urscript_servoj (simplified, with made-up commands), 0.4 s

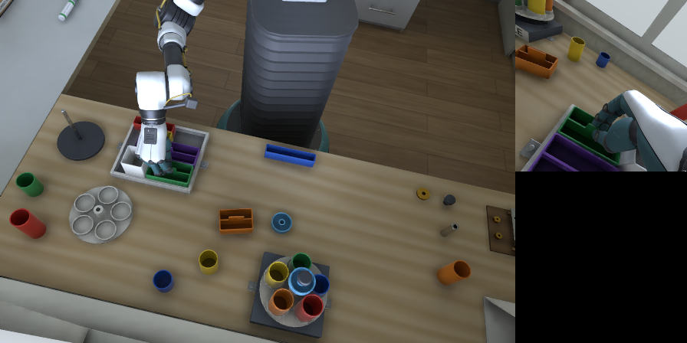R joints 8 38 103 34 -64 24, 504 -402 819, 9 16 -98, 98 -21 5, 0, tips 15 40 124, 24 53 125, 6 52 125, -10 43 56, -22 42 51. Torso joints 314. Base. Camera 999 -265 1737, -46 10 -88, 6 99 8
servoj([0.1349, 0.6667, 1.7986, 0.5861, -1.1147, 0.4209])
rq_move(255)
set_thumb([0.015, 0.040, 0.124])
set_index([0.024, 0.053, 0.125])
set_middle([0.006, 0.052, 0.125])
set_ring([-0.010, 0.043, 0.056])
set_little([-0.022, 0.042, 0.051])
set_torso([0.314])
set_base([0.000, 0.000, 0.0000])

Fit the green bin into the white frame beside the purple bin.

servoj([0.1343, 0.6631, 1.7923, 0.5832, -1.1085, 0.4160])
set_thumb([0.015, 0.038, 0.124])
set_index([0.024, 0.054, 0.125])
set_little([-0.021, 0.041, 0.051])
